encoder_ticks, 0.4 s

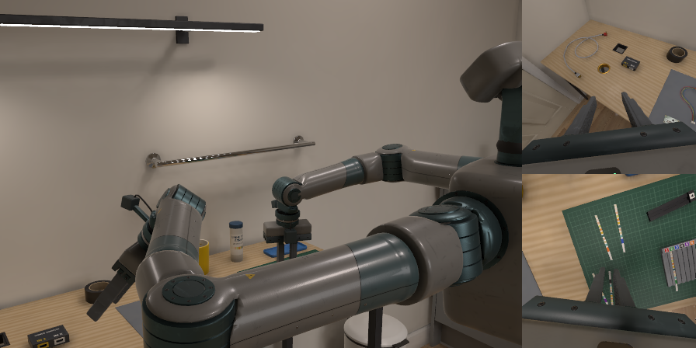R joints 89 18 -99 87 85 -82 104, 657 -54 28, 6 -4 -100, -57 -82 0, 20. L joints 80 80 -73 122 55 -84 71, 594 542 186, 56 32 -77, 50 -87 0, 60. Torso joints 621. Camera -246 976 639, 68 -70 -22, -72 -70 -1
3059,2256,927,3037,3017,1117,3233,20,2956,2960,1220,3435,2668,1098,2861,60,621

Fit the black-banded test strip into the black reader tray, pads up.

3067,2261,934,3035,3040,1116,3081,20,2955,2961,1220,3434,2668,1099,2861,60,621
